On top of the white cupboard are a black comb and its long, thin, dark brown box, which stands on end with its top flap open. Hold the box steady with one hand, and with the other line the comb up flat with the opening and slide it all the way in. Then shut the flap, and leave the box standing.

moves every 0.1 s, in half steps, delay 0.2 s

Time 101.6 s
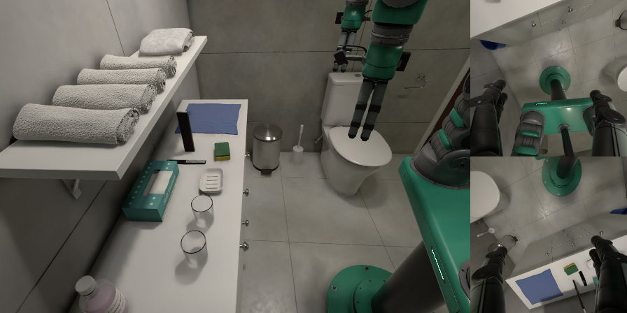C540 R585560447500600500457500409126t500425646i512574647m488574647e644487423 L568564363500600500543500590126t500575645i512426647m488426647e618487327

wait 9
L498502502t500499500i500501500m500501500
Rt500506500i500494500m500494500 L486510511501500504500t500494500i500506500m500506500
Rt500512500i500489500m500489500 L471518525504500509500t500488500i500512500m500512500
Rt500511500i500489500m500489500 L454530541507498515500t500489500i500511500m500511500
Rt500509499i500490499m500490499 L442540552508498519500t500491500i500511500m500511500
Rt500507500i500489500m500489500 L432546562509498523500t500493500i500511500m500511500
Rt500506500i500489500m500489500 L426548565511498524500t500494500i500511500m500511500
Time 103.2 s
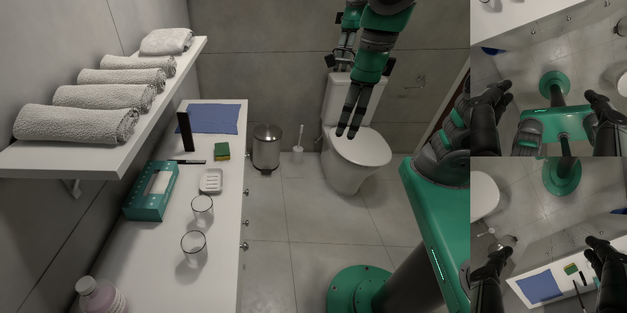C540 R585560447500600500457500409110t500436646i512563647m488563647e644487423 L562568369494600502542501591110t500564646i512437647m488437647e616489331

Rt500506500i500489500m500489500 L425550568512496526500t500494500i500511500m500511500
Rt500506500i500496500m500496500 L423552568512496526500t500494500i500511500m500511500
Rt500507500i500496500m500496500 L423554568512498526500t500493500i500511500m500511500
Rt500501500 L423552568512498526500t500492500i500511500m500511500
Rt500510500i500487499m500487499 L423552568512498526500t500491500i500512500m500512500
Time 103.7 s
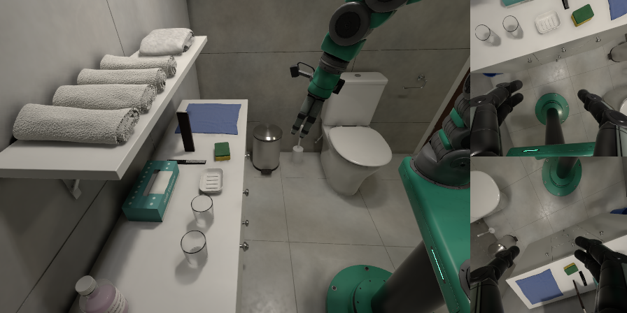C540 R585560447500600500457500409086t500446646i512549647m488549647e644487423 L541581386474596509539502592084t500554646i512453647m488453647e609498344

Rt500501500i500499500m500499500 L423552568512498526500t500491500i500511500m500511500
Rt500506500i500497500m500497500 L421552569512498528500t500491500i500505500m500505500
Rt500500499i500505500m500505500 L421552569512498528500t500491500i500504500m500504500
L423552568512498526500t500489500
Rt500499500 L423550568512498526500t500493498i500508498m500508498
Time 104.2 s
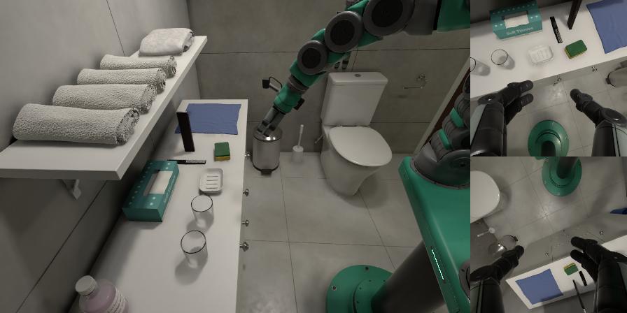C540 R585560447500600500457500409072t500453646i512543647m488543647e644487423 L517597406451586517537503593054t500540646i512469647m488469647e598515364

Rt500499500 L421554569512498528500t500498500i500501500m500501500
L420552567512496528500t500497500i500501500m500501500
L422554566512498526500i500498500m500498500
L423552568512500526500t500498500e455602539
L430552563511498524500e448598524
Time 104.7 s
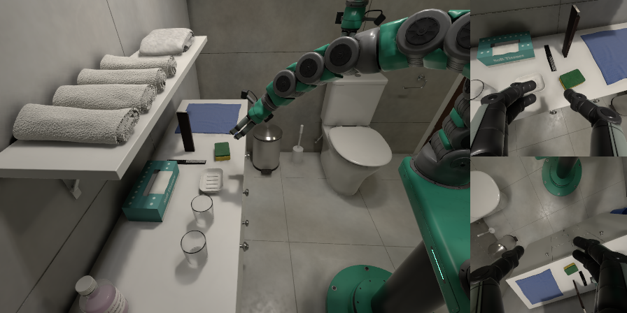C540 R585560447500600500457500409076t500453645i512546646m488546646e644487423 L497610423434572521533503594043t500532646i512473647m488473647e591533377

L437550559511500522500e445598512
L446542551508500519500e446588504
L458530540507500515500e452572498
L464524532507500513500e457566493
L466522530507500513500e454570488
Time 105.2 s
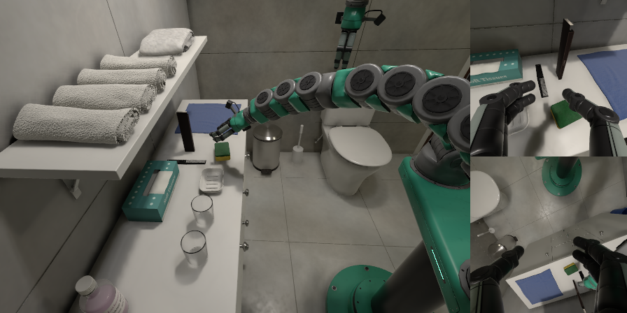C540 R585560447500600500457500409076t500452645i512546646m488546646e644487423 L478623439421556525531502595041t500530646i512472646m488472646e576559383

L463520529507500513500
L466524530505500511500
L467522528505500511500
L465518528507500513500
L465522528506500511500
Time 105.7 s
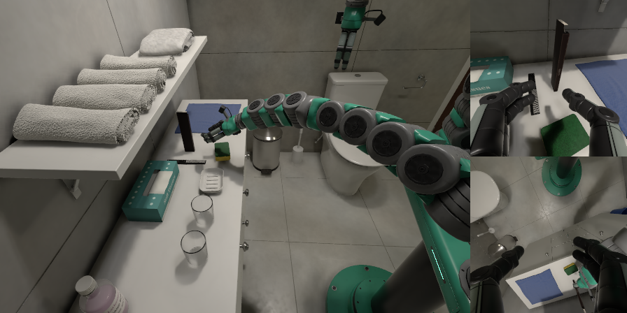C540 R585560447500600500457500410076t500452645i512546646m488546646e644487423 L467629449415546526530501595041t500530646i512472646m488472646e561582381

L468522530505500511500
L469524525505498511500
L481512516
L493506506501500504500
hold
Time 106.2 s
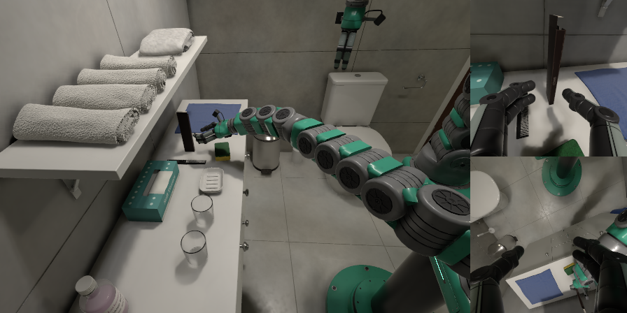C540 R585560447500600500457500409076t500452645i512546646m488546646e644487423 L458635456411537527529500596041t500530646i512472646m488472646e555599385

hold
L492508508500498502500t500497500i500502501m500502501
L481514516501496506500t500495500i500504501m500504501e495562522
L472520523502494508500t500499500i500500501m500500501
L461528519502492510500t500495499i500503499m500503499
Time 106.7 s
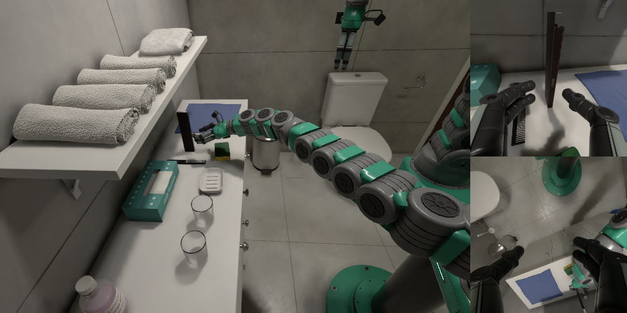C540 R585560447500600500457500410076t500452645i512546646m488546646e644487423 L456636457410535527529500596039t500529646i512472647m488472647e554605387

L461524517t500498500i500502500m500502500
L463522510501496504500t500496499i500504499m500504499
L471510508501498504500t500494499i500506499m500506499
L481504506t500501500i500501500m500501500
L488500503
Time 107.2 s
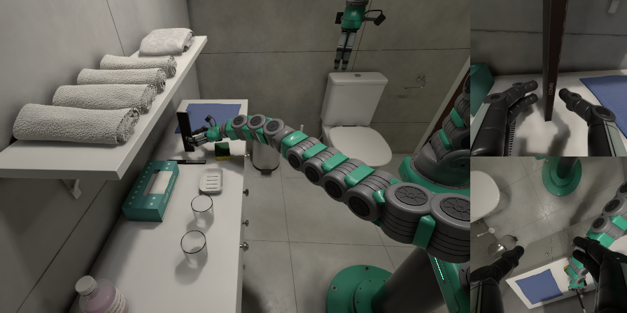C540 R585560447500600500458500409076t500452645i512546646m488546646e644487423 L447642461408530523524500597032t500524645i512476647m488476647e552617396

Li500498501m500498501
hold
Lt500498500i500503500m500503500
Lt500496501i500506500m500506500
hold
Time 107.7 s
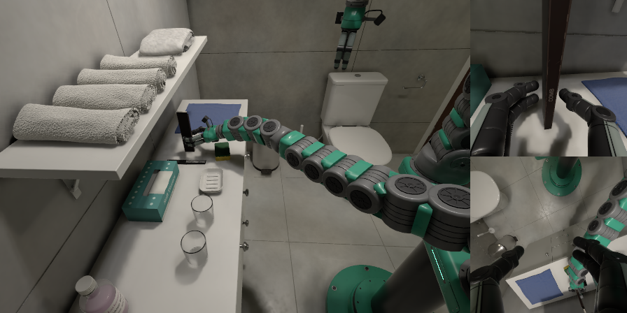C540 R585560447500600500457500410076t500452645i512546646m488546646e644487423 L445642462407529523524500597031t500525645i512477647m488477647e552618399

Lt500495500i500505500m500505500
Lt500494500i500506500m500506500
Lt500494500i500506500m500506500
Lt500495500i500506500m500506500
Lt500494500i500506500m500506500
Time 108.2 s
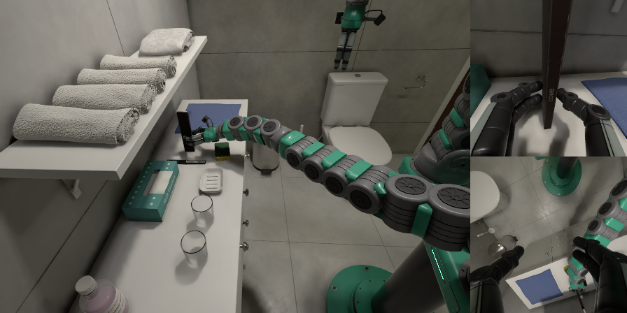C540 R585560447500600500457500410076t500452645i512546646m488546646e644487423 L445642462407529523524500597018t500519646i512484647m488484647e552618399

Lt500497499i500502499m500502499
Lt500494497i500504497m500504497
Lt500493496i500505497m500505497
hold
Lt500493498i500506498m500506498
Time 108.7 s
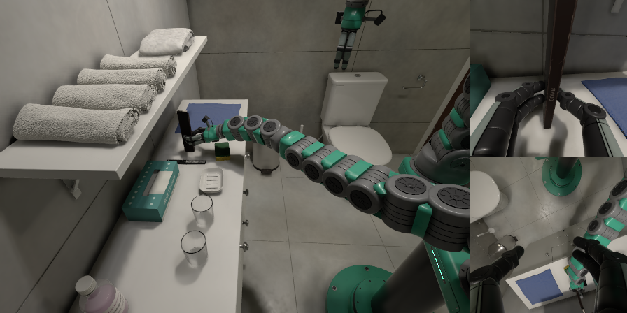C540 R585560447500600500457500410076t500452645i512546646m488546646e644487423 L445642462407529523524500597010t500515646i512487647m488487647e552618399

hold
hold
R482510500501498504500 L503490495500500498500
R462522502501496506500 L506478490499502494500
R446532504502494508500 L512466479495504489500e488432466
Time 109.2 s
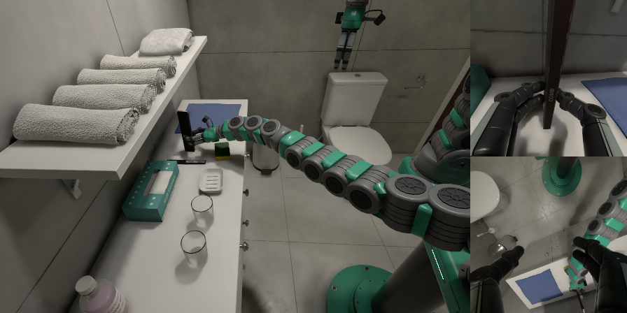C540 R585560447500600500457500410076t500452645i512546646m488546646e644487423 L445642462407529523524500597010t500514646i512487647m488487647e552618399

R435538504503494512500 L522458471495504485500e492418455
R435538502503494514500 L525458466494506483500e495408450
R445532502503494512500 L528466467495508485500e502404454
R449526503502494510500 L529466465495506487500e510398463
R453526502502496510500 L529474463493506487500
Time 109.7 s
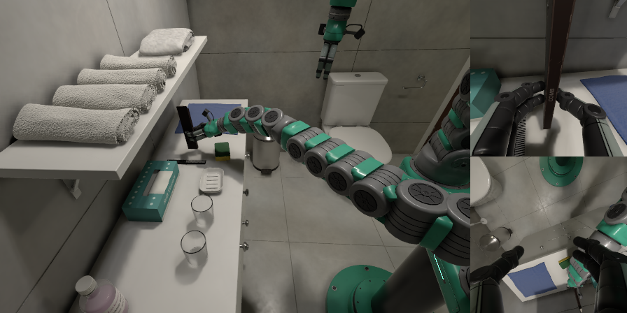C540 R571569447493600501462498408076t500452645i512546646m488546646e635491425 L449634456411539525527501596010t500514646i512487647m488487647e550601389

R451526503504496509500 L528472461495506487500
R451526503504494509500 L530472459498504490500
R451526503502494510500 L532476458498504492500
R452526504503496512500 L533482456498506492500
R452528504503496512500 L536480457501506494500
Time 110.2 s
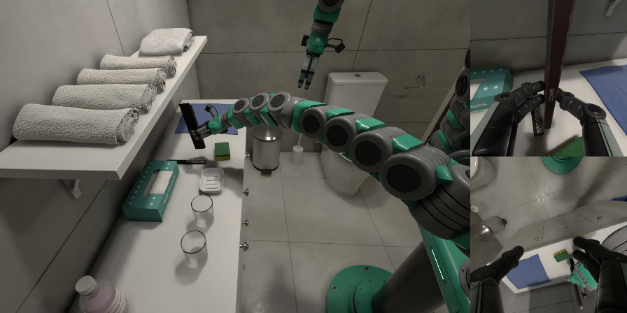C540 R557577448485599503467498406076t500452645i512546646m488546646e626495427 L458626446417548528532501595010t500514646i512487647m488487647e556576381

R446530504503494512500 L538482451501506496500
R439534503503494512500 L541486446502506498500
R439536501503494512500 L542486442502506500500
R435538502505494513500 L546494439502506502500
R431540505505492513500 L549504434503506503500
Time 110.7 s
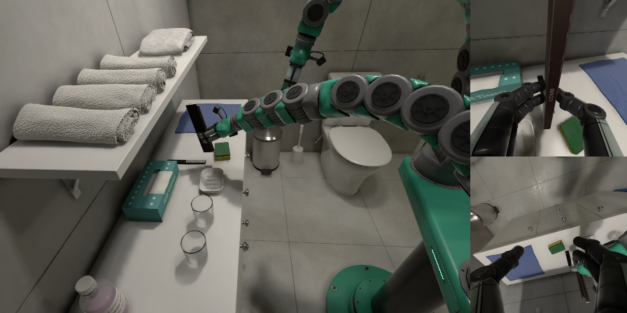C540 R541586449476597503472496404076t500452645i512546646m488546646e615502430 L469621431420550533538500593010t500514646i512487647m488487647e574557377

R428542506503492514500 L548510428506506507500e575512496
R425544504503492514500 L545518427506508509500e567526499
R425542504503492516500 L544526429506508509500e555532500
R421544505503492516500 L544538429506508509500e541538501
R415550506504492518500 L543550427507508513500e525546501
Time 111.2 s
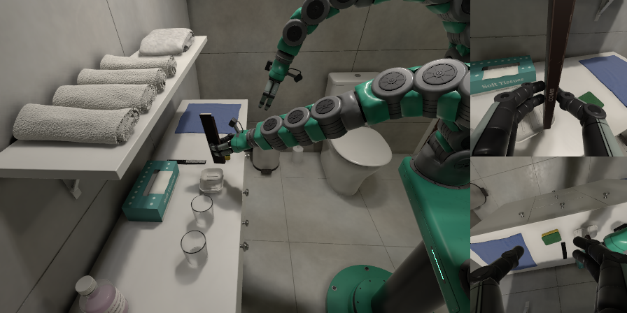C540 R523596449466594503479496402076t500452645i512546646m488546646e605509432 L481622414419544540543498590010t500514646i512487647m488487647e591559376

R407552506506492519500 L540558430507510515500e503548497
R403558505506490517500 L532564440505508511500e480544494
R399560506504490520500 L523564456504506507500e468538493
R397560506504490520500 L515554476503504505500e471534498
R397558506504490520500 L508542488e484530500
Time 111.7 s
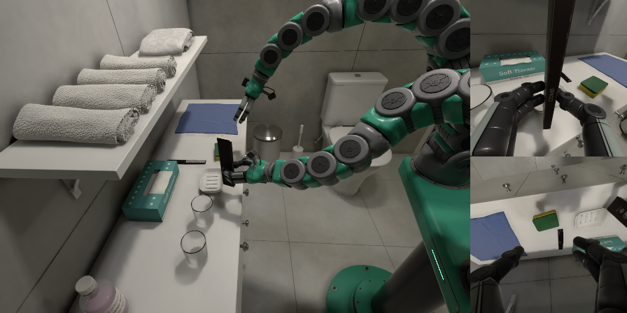C540 R496611451452588502489497401076t500452645i512546646m488546646e585527436 L492634393418530549551498586010t500514646i512487647m488487647e593572375

R399562506504490520500 L504524499
R397558506507490521500 L502514502
R399560508507492521500 L500508502
R401558507504492520500
R401560507504490520500e435598502
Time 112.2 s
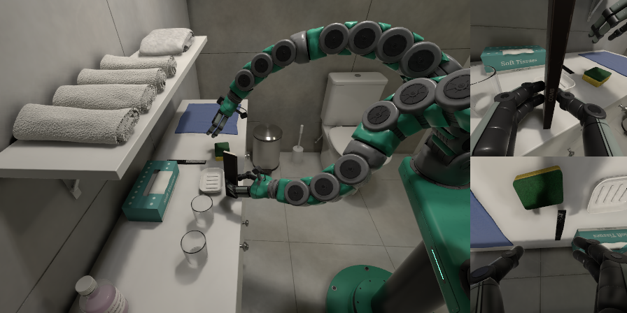C540 R471626452440580500498498400076t500452645i512546646m488546646e569545438 L494642391418528550552498586010t500514646i512487647m488487647e591577375

R402558509506490519500e435596512
R410554508506492517500e444598516
R419548504504492518500e455598520 L500502500
R431538503501492516500
R447532501501494512500 L500502500
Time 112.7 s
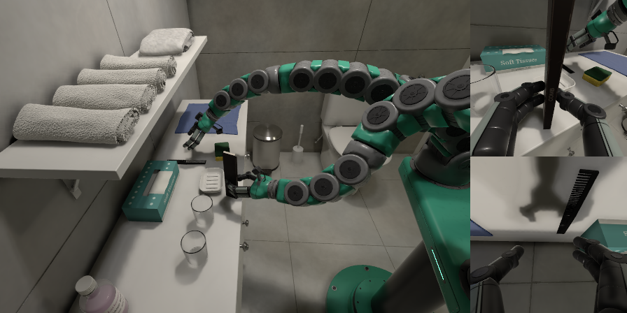C540 R442642454428569498507503400076t500452645i512546646m488546646e550578440 L494642391418528550551498586010t500514646i512487647m488488647e591577375

R467520499500496508500
hold
hold
hold
hold
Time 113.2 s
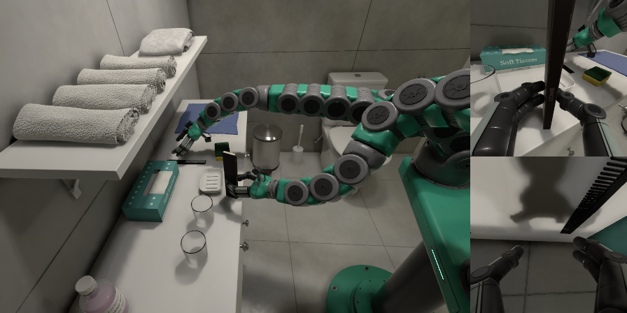C540 R433648454424564495510504401076t500452645i512546646m488546646e546591441 L494642391418528550552498586010t500514646i512487647m488488647e591577375

hold
L500502500
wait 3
R496512501
R492522502
R492528502
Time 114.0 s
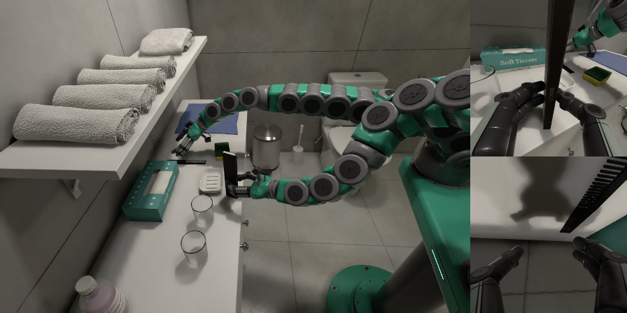C540 R432648454423564495510504401076t500452645i512546646m488546646e546592441 L494642391418528550552498586010t500514646i512487647m488488647e591577375

R494526501
R496524501
R498516500
R500508500
R502504500
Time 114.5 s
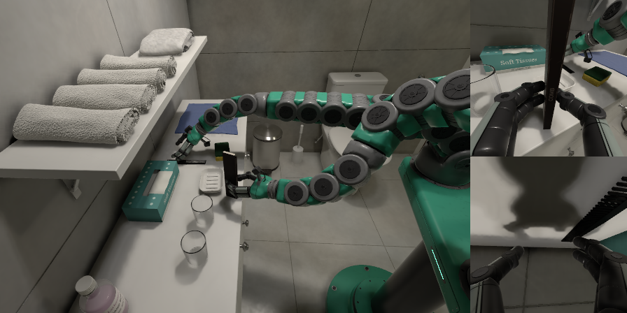C540 R431654454423564495510504401076t500452645i512546646m488546646e544598441 L494642391418528550552498586010t500514646i512487647m488488647e591577375

R511504494503500493500
R522504487503500485500
R536504480505500476500
R550504475506500470500i500502501
R560504475504500471500
